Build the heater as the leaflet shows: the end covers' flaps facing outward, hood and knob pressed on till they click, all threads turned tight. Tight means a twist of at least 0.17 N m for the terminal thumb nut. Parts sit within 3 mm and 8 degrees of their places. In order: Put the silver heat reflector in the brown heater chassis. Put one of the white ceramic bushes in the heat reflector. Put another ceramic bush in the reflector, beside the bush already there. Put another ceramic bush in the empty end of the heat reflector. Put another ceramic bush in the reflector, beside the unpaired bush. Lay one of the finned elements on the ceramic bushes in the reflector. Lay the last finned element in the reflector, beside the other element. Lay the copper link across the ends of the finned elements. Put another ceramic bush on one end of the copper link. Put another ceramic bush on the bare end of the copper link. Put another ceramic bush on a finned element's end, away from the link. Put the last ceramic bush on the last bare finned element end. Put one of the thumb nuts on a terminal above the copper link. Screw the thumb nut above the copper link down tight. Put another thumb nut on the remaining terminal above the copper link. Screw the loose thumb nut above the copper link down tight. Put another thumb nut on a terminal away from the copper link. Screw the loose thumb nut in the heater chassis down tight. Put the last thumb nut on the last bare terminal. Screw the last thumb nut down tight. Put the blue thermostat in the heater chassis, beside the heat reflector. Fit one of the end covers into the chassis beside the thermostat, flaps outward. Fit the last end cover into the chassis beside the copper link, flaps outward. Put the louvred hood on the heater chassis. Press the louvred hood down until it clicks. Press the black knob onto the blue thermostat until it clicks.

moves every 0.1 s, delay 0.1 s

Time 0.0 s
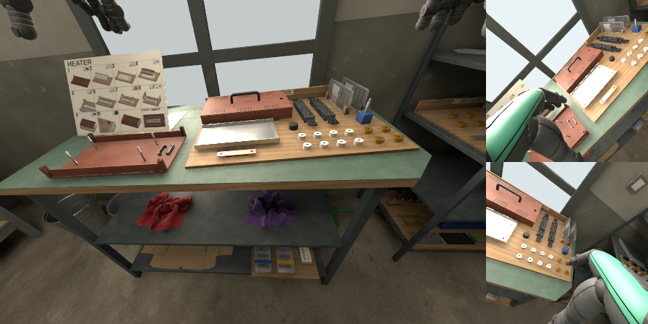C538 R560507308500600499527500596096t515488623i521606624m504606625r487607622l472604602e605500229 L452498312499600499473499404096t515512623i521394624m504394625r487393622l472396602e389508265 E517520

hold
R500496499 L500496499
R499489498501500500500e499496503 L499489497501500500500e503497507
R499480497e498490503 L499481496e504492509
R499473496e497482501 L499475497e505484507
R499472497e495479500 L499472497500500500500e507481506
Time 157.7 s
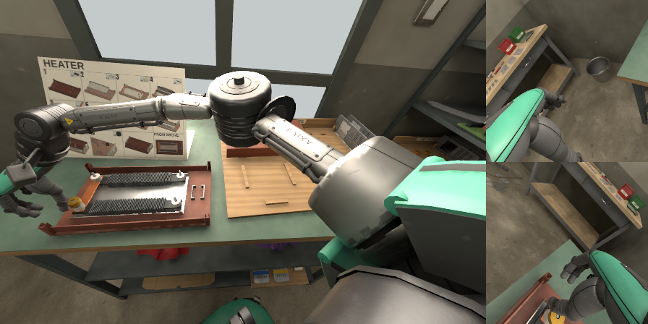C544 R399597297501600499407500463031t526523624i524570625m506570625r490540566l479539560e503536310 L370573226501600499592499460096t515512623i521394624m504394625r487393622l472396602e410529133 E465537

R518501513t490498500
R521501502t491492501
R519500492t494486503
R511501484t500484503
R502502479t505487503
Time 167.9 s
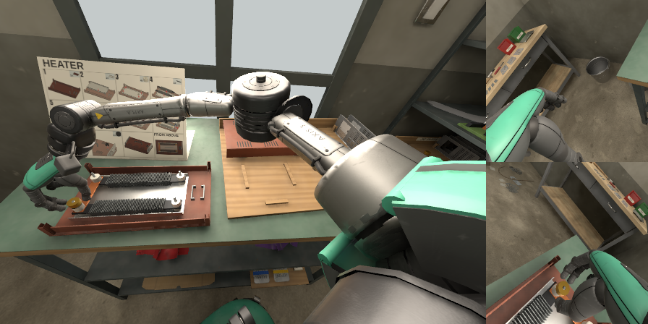C544 R408598301501600501415501448031t515524624i524570626m506569626r490540566l479539559e511536316 L370573226501600499592499460096t515512623i521394624m504394625r487393622l472396602e410529133 E465537

R499502499t500505500i500495500m500497500
Rt501513497i499493498m500494498r500500499l500500499
R501501500t500499500i500498500m500496500r500499500l500500501
Ri500499500m500495500
Rt501507498i499495499m500497499l501500500
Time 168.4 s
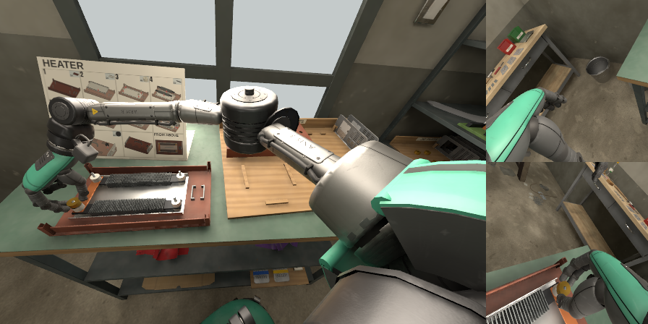C544 R408598301500600500425500434018t514530624i524564625m506563625r490540565l479539559e507541312 L370573226501600499592499460096t515512623i521394624m504394625r487393622l472396602e410529132 E465537

Rt503523492i498490496m500492495r500501498l500500498
Rt504531488i498486495m500489494r500500497l501500497
Rt503525491i498489496m500491496r500500497
R500499499500505500500t503524491i498488496m499490496r500500497l501501497
R500499499500512500500t503524491i497487496r500500497
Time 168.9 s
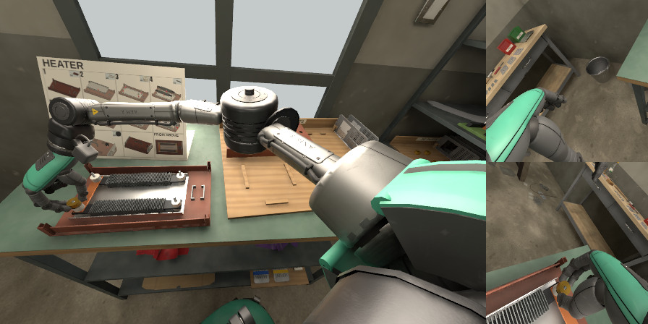C544 R408598301500600500425500434015t514532624i524562625m506562624r490540563l479539557e507541312 L370573226501600499592499460096t515512623i521394624m504394625r487393622l472396602e410529132 E465537

R500500499500515500500t504525490m499489495r500500497l500500498
R500499500500516500500t505526490m500489495r500500497l500500498
R500499500500516500500t507528489i498486495m500488495l500500498
R500500500500516500500t508531487i497485494m500486494r500501497l500501498
R500500500500510500500t509533485i497484493m500485493l500501498
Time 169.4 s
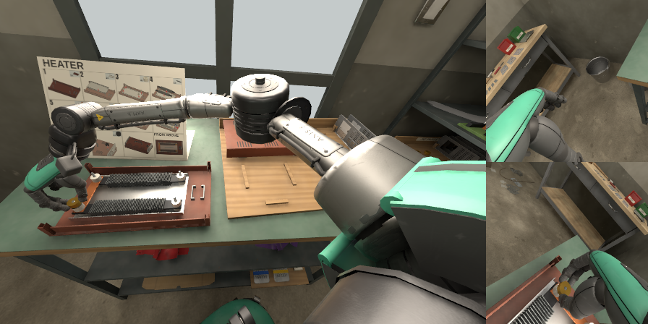C544 R409598301501600500410501457015t511532624i524561625m506562625r490540559l479540553e511537315 L370573226501600499592499460096t515512623i521394624m504394625r487393622l472396602e410529133 E465537

R500499500500504500500t510532486i497485494
Ri497485494r500501499
Rl500501499
hold
Rt511531487m499486494r499501499
hold
R500499500
Rt511530488i497486495r500501499
hold
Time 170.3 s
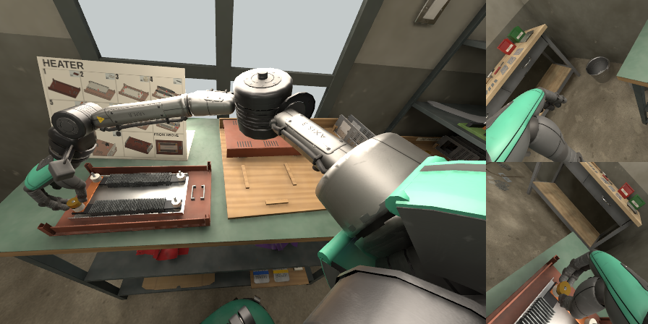C544 R409598301501600500407501462015t512532624i524561625m507562625r490542556l478542551e512535316 L370573226501600499592499460096t515512623i521394624m504394625r487393622l472396602e410529132 E465537

hold
Rt506517495i499492497m499492497
R500498499t500502500i500499500m500499500
R500497500t499499500i500501500m500501500
R500497500t500499500m500502500
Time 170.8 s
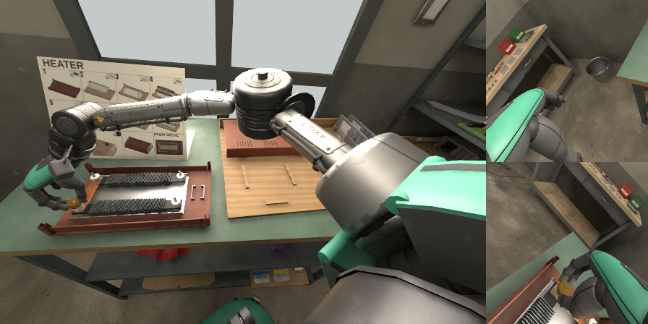C544 R408598301501600500407501462016t512531624i524562625m507562625r490543556l478542551e512535316 L370573226501600499592499460096t515512623i521394624m504394625r487393622l472396602e410529132 E465537

Rt501499499i500502499m500502499
Rt501498500i500502500m500502500
Rt502494500i500507500m500506500r500499504l500499501
Rt503494500i500505500m500505500l501498505
Rt502496500i500504500r500498507l500499504
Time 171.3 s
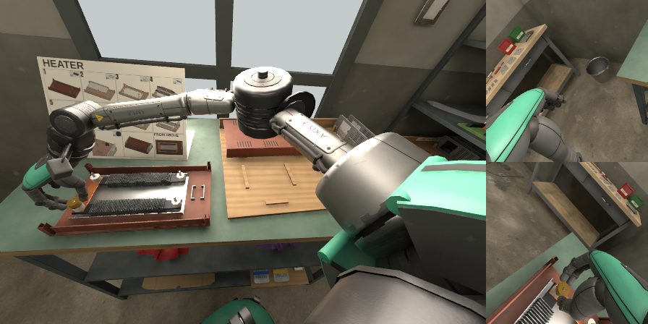C544 R408598301501600500407501463024t512527624i524566625m507566625r490542556l478542551e512534316 L370573226501600499592499460096t515512623i521394624m504394625r487393622l472396602e410529132 E465537

R500500500500497500500t502499500r500499505l501498504
R500500500501482500500r500500504l501498503
R500501501501467501500t501503500i500499500m500499500r500500504l501499504
R500502500500473501500t500508500i500493500m500493500
Rt500512500i500489500m500489500
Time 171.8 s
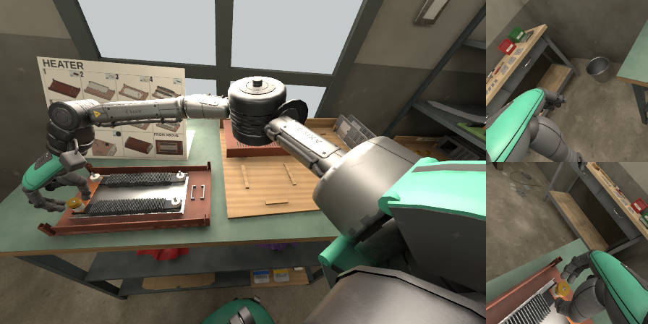C544 R408598301500600501419501442031t515524624i524569625m507570625r490541564l479538558e509539314 L370573226501600499592499460096t515512623i521394624m504394625r487393622l472396602e410529133 E465537

R500501500500498500500t501507499i500497500m499497500
Rt502518494i499492497m499493497r500500497l500501498
Rt504530487i498487494m499488493
Rt504532486i498485494m499486493l501500497
Rt504531486i497484494m499486493r500500497l501501498
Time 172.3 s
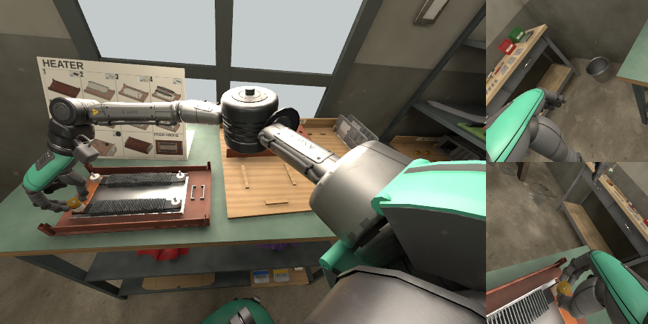C544 R408598301500600501425500434016t515532624i524563625m506563624r490541564l479540558e507541313 L370573226501600499592499460096t515512623i521394624m504394625r487393622l472396602e410529132 E465537

Rm500486494l501501498
Rr500500497l500500498
R500500499500506500500r500500497l500500498
R500500498500512500500
R500500498500515500500t503531486r500501497l500501498
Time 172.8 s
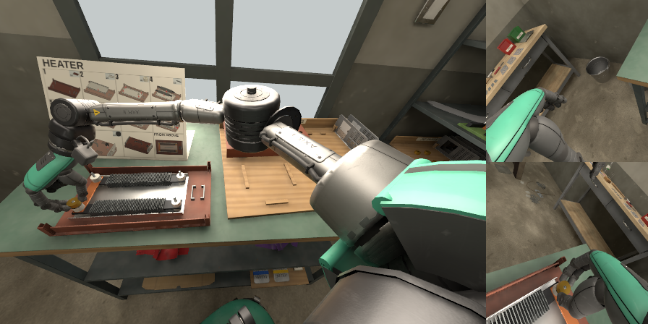C544 R408599301500600501422500438015t515532623i524562625m506562624r490540560l479540554e508540313 L370573226501600499592499460096t515512623i521394624m504394625r487393622l472396602e410529132 E465537

R500500499500516500500
R499499499500516500500
R499500500500516500500t508531486r500501498l500501498
R499500500500511500500
hold
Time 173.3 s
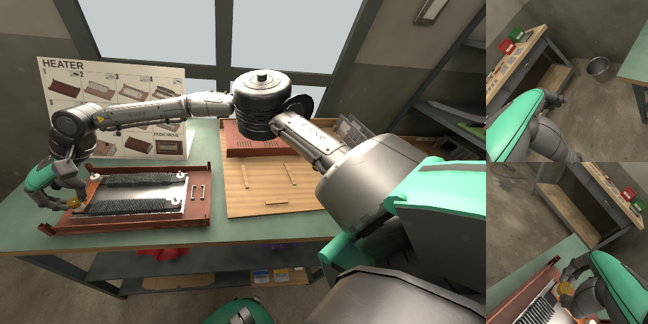C544 R408599301500600500408501461014t510533623i524561624m507563624r490542557l478542552e512535316 L370573226501600499592499460096t515512623i521394624m504394625r487393622l472396602e410529133 E465537

Rt511531486r499501499
hold
Rt510526490i498488496m499488495
R499499500t504510498i499496499m499495499r501500500
Rt500499500i500501500m500501500
R499498500t500499500
R500498501t500499500i500502500m500502500
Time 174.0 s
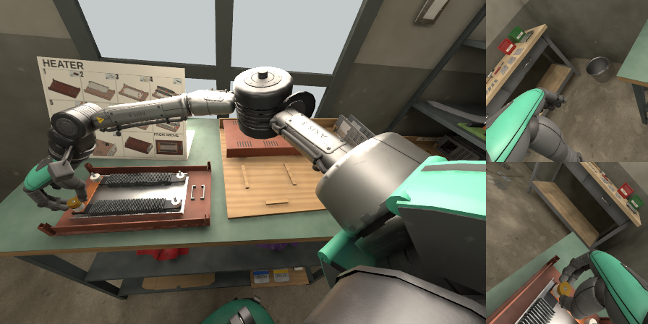C544 R408598301500600500407501463018t509530624i524562625m507563625r491542556l478542551e512534316 L370573226501600499592499460096t515512623i521394624m504394625r487393622l472396602e410529133 E465537

Rt500499500i500502500m500502500
Rt501495499i500506500m500505500r500499501l500499501
Rt503494500i500507500r499499504l500498504
Rt504495501i500505501l500499503
R500499500500498500500t504498501i500501501m499502501r499499507l501498505
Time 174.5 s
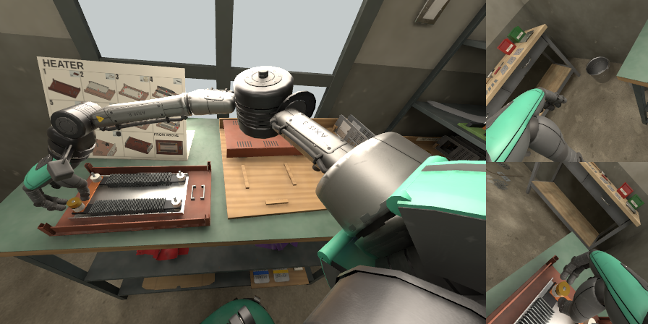C544 R408598301500600500407501463029t511525623i524569625m507568624r490541558l478541553e512534316 L370573226501600499592499460096t515512623i521394624m504394625r487393622l472396602e410529133 E465537

R500499500500483500500i500500501l500500503e494518497
R500500500500467500500t502503500i500498500m499499501r500499506l501499505
R500502500499471500500t501509500i500493500m500493500
Rt501509500m500491500
R500501500t501508499i499495499m500496499r500500499
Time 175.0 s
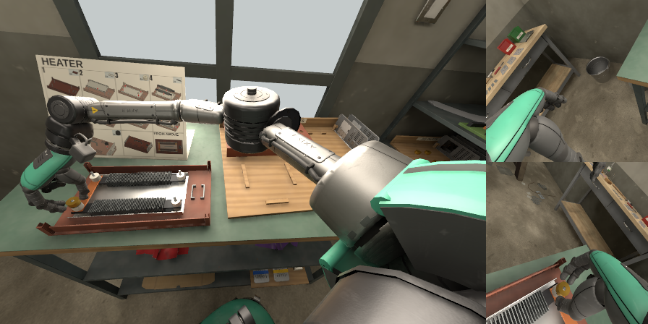C544 R408598301500600500425500434023t515528624i524566626m506566626r490540566l479539559e508541313 L370572226501600499592499460096t515512623i521394624m504394625r487393622l472396602e410529132 E465537

Rt502518494i498491497m500493496r500500497l500500498
Rt503529487i497486494m499488493
Rt504531486i498485494m499486493r500500497l501500497
Rt504531486i498483494m499485494r500500497l501501497
hold
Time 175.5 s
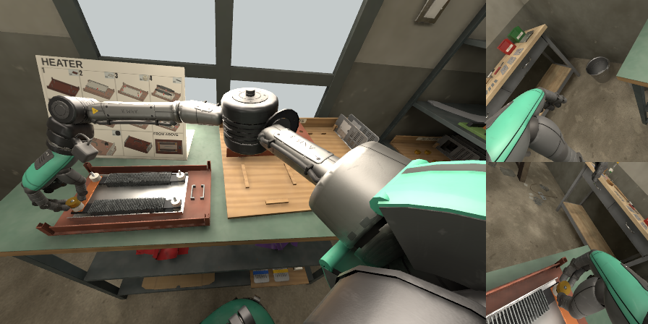C544 R409598301500600500425500434015t515532623i524562624m505562624r490540563l479539557e507541312 L370572226501600499592499460096t515512623i521394624m504394625r487393622l472396602e410529132 E465537

Ri497484495m500487495r500500497l500500498
R500500499500506500500r500501497l500500498
R500500499500512500500
R500500499500515500500t504531486m501488494r500501497l500501498
R500500499500516500500
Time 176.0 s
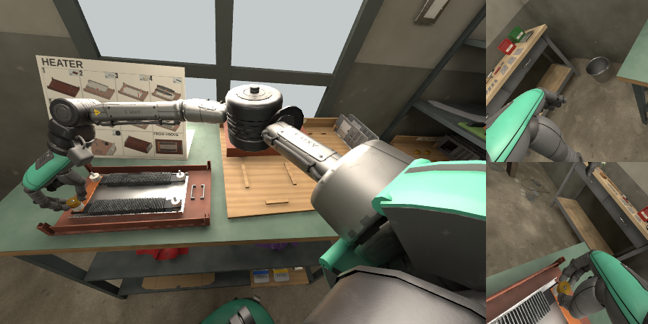C544 R409598301500600500418500442014t514532624i524561625m505561624r490541559l479540553e509540314 L370572226501600499592499460096t515512623i521394624m504394625r487393622l472396602e410529132 E465537

R499500499500516500500
R499500500500515500500t507530487i497486494r500501499l500501499
R499500500500510501500
Rt510529488i497487495l500501499
R499499501501502500500i497488495r499501499
